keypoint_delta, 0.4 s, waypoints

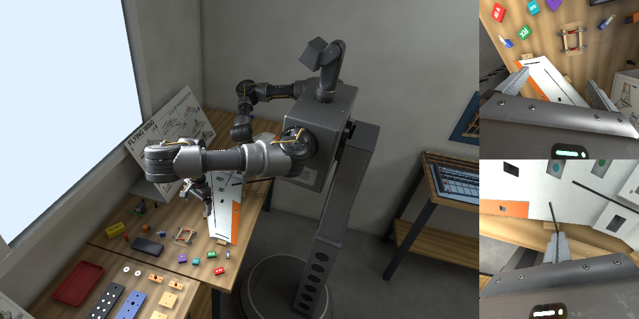R 67 1032 1127, 0 100 0, -27 0 96, 2. L -128 936 868, 0 100 0, -75 0 66, 110. Base. Camera 1116, 3 62 78, 100 -4 0

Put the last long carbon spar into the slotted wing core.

R445499517490500505511500496 L500500500
